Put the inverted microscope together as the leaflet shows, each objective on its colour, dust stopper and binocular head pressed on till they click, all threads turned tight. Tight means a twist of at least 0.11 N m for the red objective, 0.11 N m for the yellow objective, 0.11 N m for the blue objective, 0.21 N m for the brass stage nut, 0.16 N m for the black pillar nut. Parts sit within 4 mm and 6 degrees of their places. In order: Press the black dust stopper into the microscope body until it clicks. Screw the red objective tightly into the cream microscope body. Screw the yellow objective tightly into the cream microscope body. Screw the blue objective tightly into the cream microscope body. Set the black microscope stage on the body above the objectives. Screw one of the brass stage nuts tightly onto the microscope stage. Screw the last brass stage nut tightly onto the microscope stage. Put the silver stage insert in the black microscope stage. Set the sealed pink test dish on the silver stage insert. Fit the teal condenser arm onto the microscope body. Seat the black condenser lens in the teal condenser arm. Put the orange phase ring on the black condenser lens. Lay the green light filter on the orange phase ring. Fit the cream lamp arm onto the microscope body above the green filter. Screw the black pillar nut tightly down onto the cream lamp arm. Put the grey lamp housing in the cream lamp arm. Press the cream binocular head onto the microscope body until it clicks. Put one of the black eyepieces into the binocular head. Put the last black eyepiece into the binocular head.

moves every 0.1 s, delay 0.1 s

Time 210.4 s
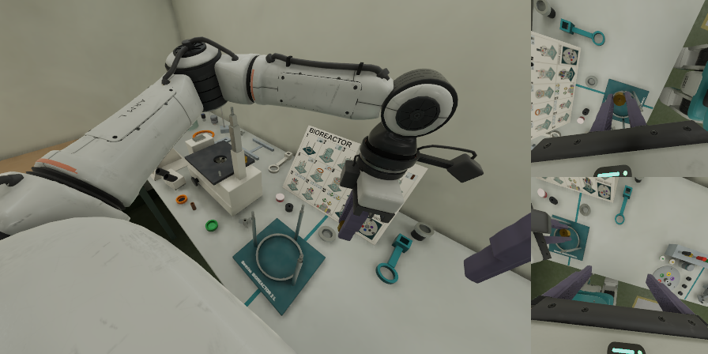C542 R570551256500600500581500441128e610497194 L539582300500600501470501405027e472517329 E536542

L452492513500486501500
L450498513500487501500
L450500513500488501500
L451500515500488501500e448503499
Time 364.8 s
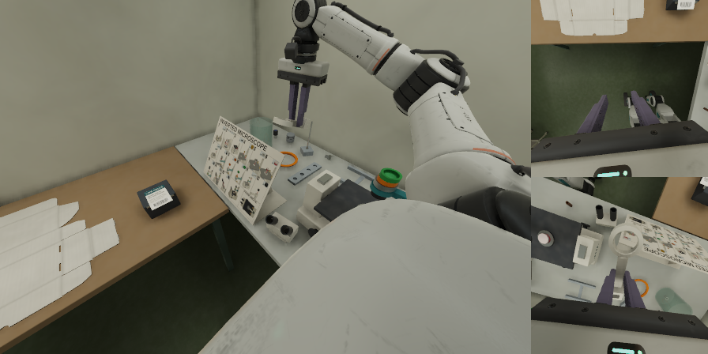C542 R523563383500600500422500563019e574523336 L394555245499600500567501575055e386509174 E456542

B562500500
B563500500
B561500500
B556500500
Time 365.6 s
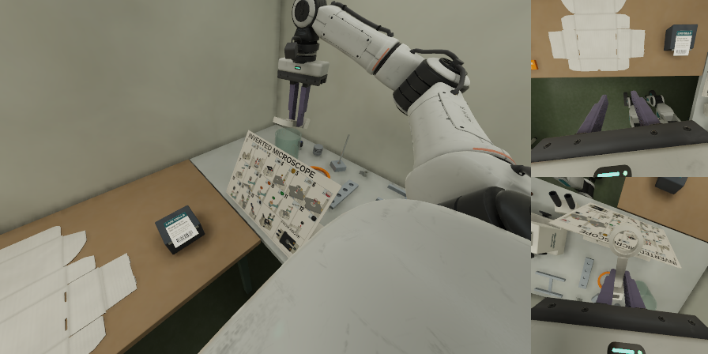C543 R523563383500600500422500563019e576523334 L394555244500600499567501575055e388509172 E456542

B508500500
B501500498
B500500493
B502500486
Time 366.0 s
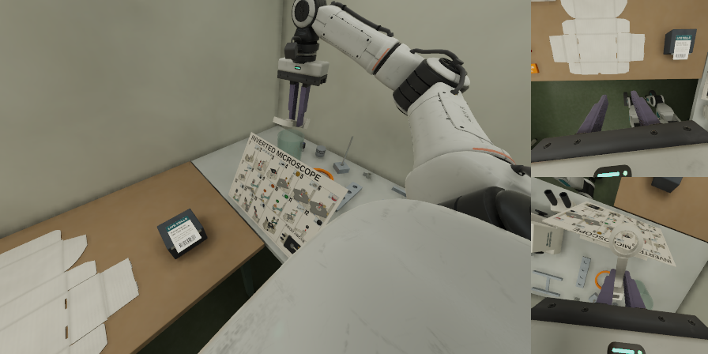C542 R523563383500600500422500563019e574523336 L394555245499600500567501575055e386510174 E456542

B504500479
R501500500 L500500501 B506500473
B507500468
B507500463
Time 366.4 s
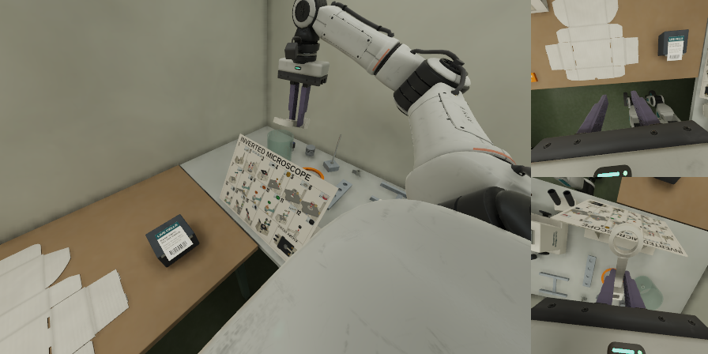C542 R523563383500600500422500563019e573523336 L394555245499600500567501575055e387509172 E456542

L500500501 B508500458
B509500452
R501500500 B510499447
B510499443
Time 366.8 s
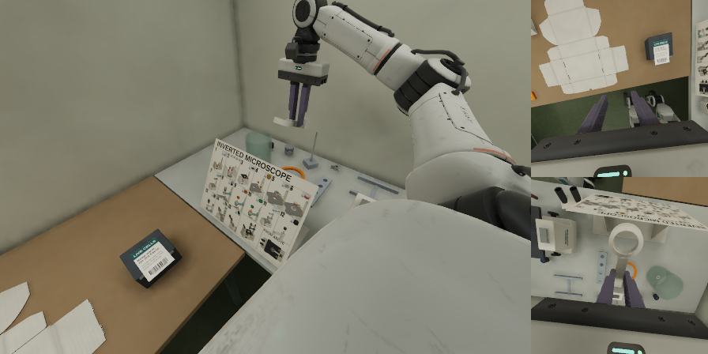C542 R523563383500600500422500563019e572523336 L394555245499600499567501575055e387509171 E456542

B511499439
B512500434
B512500431
L500500501 B513499428
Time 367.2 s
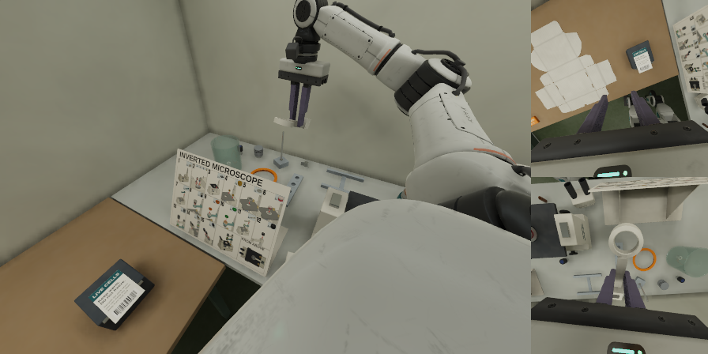C542 R524563383500600500422500563019e575524335 L394555245499600499567501575055e386509174 E456542

B513499425
R501500501 B514499422
B514499421
B515499420
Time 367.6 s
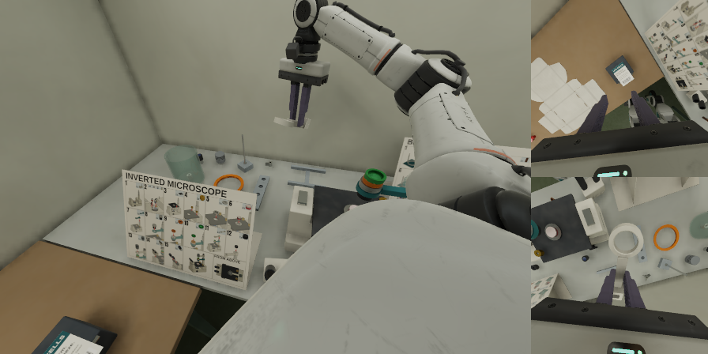C542 R524563383500600500422500563019e575524335 L394555245499600499567501575055e386509174 E456542

B515499418
B515498417
B515498417
B515499418
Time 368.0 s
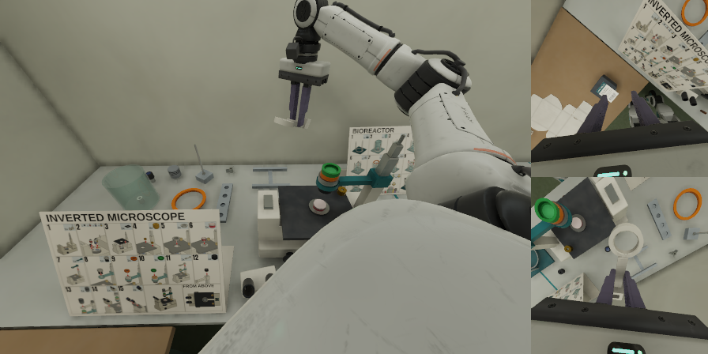C542 R524563383500600500422500563019e571524337 L394555245499600499567501575055e388509169 E456542

B514499419
R500499499 B514499420
B514499421
B514499423
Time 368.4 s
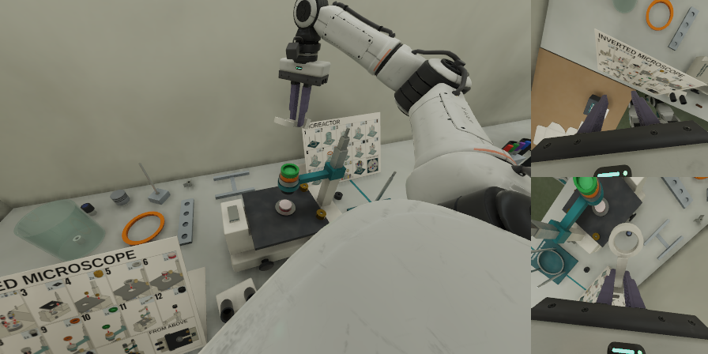C542 R524563383500600500422500563019e575524335 L394555245499600499567501575055e386509174 E456542

B513499425
B513499428
B512499432
B512500435
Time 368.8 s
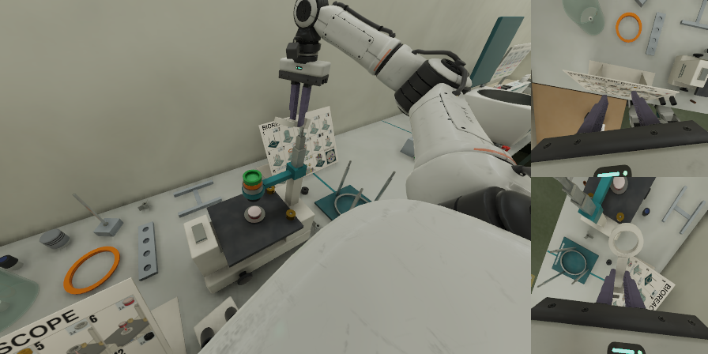C542 R524563383500600500422500563019e572524336 L394555245499600499567501575055e387509170 E456542

L500500499 B511500439
B510499444
B509499449
R500500500 B508500453
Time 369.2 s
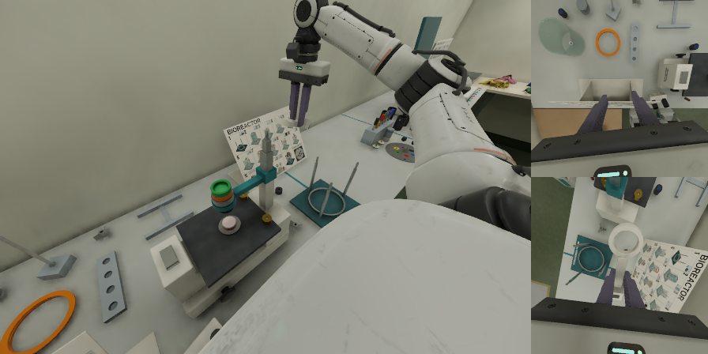C542 R524563383500600500422500563019e573524336 L394555245499600499567501575055e387509171 E456542

B508500458
R499499499e499496500 B507500463
R499499500 B506500469
L500500499 B504500475
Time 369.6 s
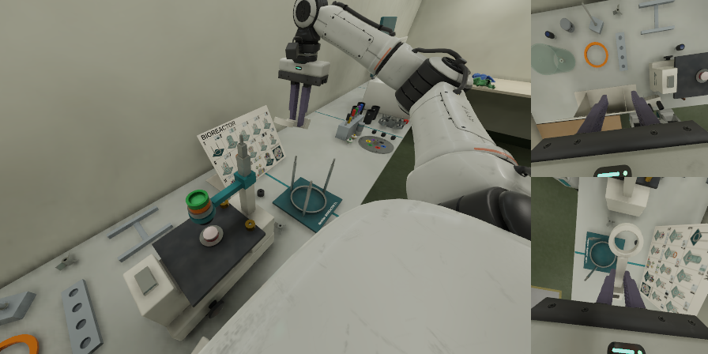C542 R523563383500600500422500563019e574523336 L394555245499600499567501575055e387509172 E456542

B503500481
R499500499 B502500487
R498500500 L500500499 B501500493
hold
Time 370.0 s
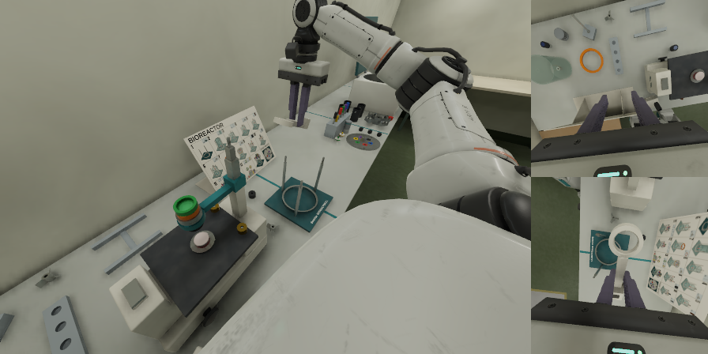C542 R523563383500600500422500563019e574523335 L394555245499600499567501575055e386509173 E456542

hold
E502500
E516500
E544500
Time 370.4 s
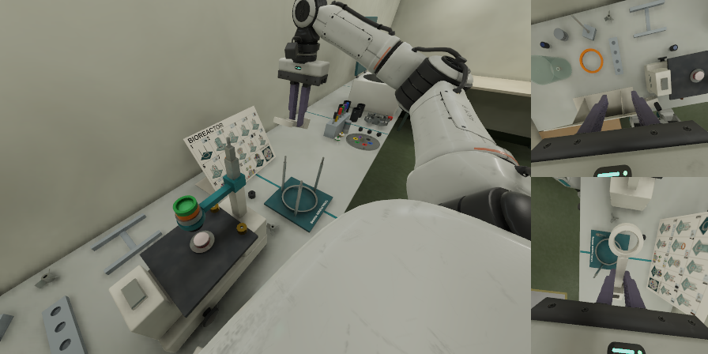C542 R524563383500600500423500564019e575523335 L394555245499600500567501574055e386509174 E456542

E577500
E606500
E622500
E621500
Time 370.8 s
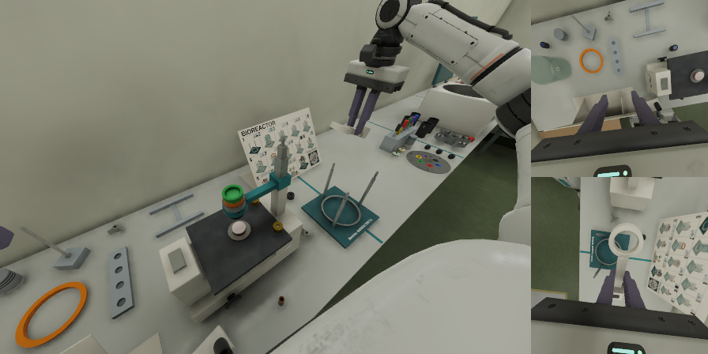C542 R575563365500600500449500586019e607523303 L407555279499600500588501547055e375509215 E476542

E604500
E573500
hold
hold
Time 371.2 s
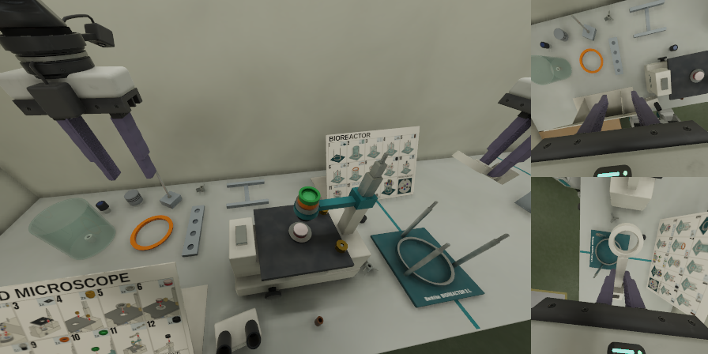C542 R628563319500600500491500600019e629523248 L438555313499600500600501505055e382509269 E501542

hold
hold
hold
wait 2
R493492500500500499500
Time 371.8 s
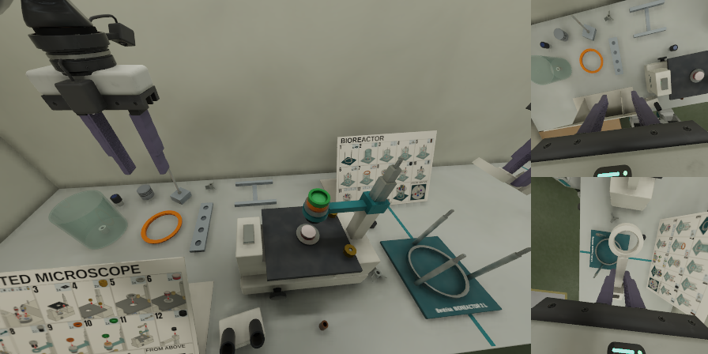C542 R629563316500600500493500600019e630523246 L440555314499600500600501503055e383509272 E502542

R486483499500500497500
R477474498500500495500
R470468498500500495500e492481508
R465467498500500495500e490472504
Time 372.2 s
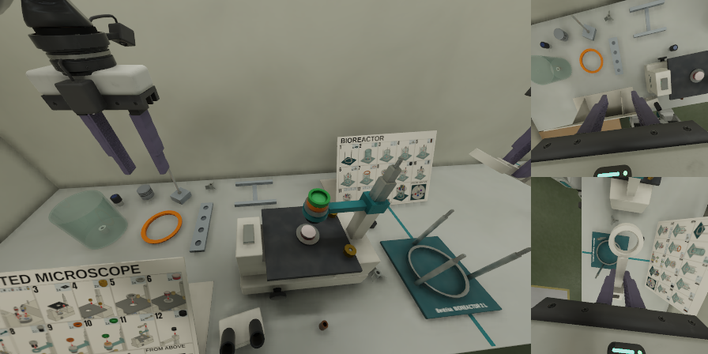C542 R622555316505600501493500600019e628520247 L440555314499600500600501503055e383509272 E502542

R463469498501500494500e487467505
R460474498501499494500e485469506
R457478497500499494500e483472508
R455483497500500494500e479469508
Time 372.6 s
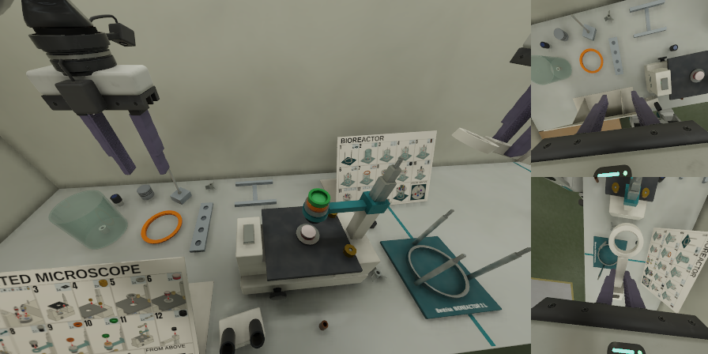C542 R605542315515599502492499600019e623507250 L440555314499600500600501503055e383509272 E502542

R454487498500500494500e475464506
R453491497500500494500e471464505
R452495497501500494500e470471508
R452498497501500495500e470479513
